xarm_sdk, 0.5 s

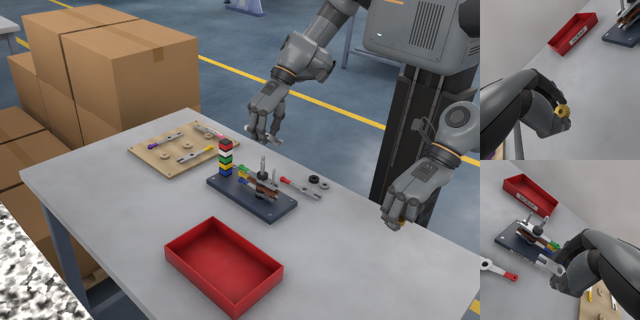R 520 -81 117, 0 1 -100, 100 6 0, 18, tips 16 29 123, 25 64 124, 6 63 124, -13 42 57. L 476 279 76, 1 0 -100, -100 4 -1, 21, tips 16 -26 123, 25 -65 125, 6 -64 125, -14 -42 56. Base. Camera 1122 575 619, -52 -66 -55, -79 61 2
right.set_servo_cartesian([520.4, -80.6, 117.5, -179.9, -0.3, 93.7])
right.set_gripper_position(157)
right.move_thumb(16.4, 29.3, 122.9)
right.move_index(25.1, 64.0, 124.4)
right.move_middle(5.6, 63.1, 124.2)
right.move_ring(-13.5, 42.2, 57.1)
left.set_servo_cartesian([475.6, 279.2, 75.9, -179.5, -0.2, -92.5])
left.set_gripper_position(189)
left.move_thumb(16.1, -26.4, 123.4)
left.move_index(25.1, -64.6, 124.9)
left.move_middle(5.6, -64.0, 124.7)
left.move_ring(-13.5, -42.4, 56.2)
base.move(0.0, 0.0, 0.0)

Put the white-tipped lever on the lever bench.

right.set_servo_cartesian([508.2, -91.3, 26.4, -179.7, -0.1, 93.2])
right.set_gripper_position(28)
right.move_thumb(18.1, 43.2, 118.9)
right.move_index(24.3, 56.6, 121.9)
right.move_middle(5.6, 54.9, 120.9)
right.move_ring(-13.4, 42.2, 57.0)
left.set_servo_cartesian([475.7, 279.3, 76.0, -179.5, -0.2, -92.5])
left.set_gripper_position(56)
left.move_thumb(18.2, -42.6, 119.3)
left.move_index(24.2, -55.5, 121.7)
left.move_middle(5.6, -57.3, 122.2)
left.move_ring(-13.4, -42.1, 56.5)
base.move(0.1, 0.0, 0.0)
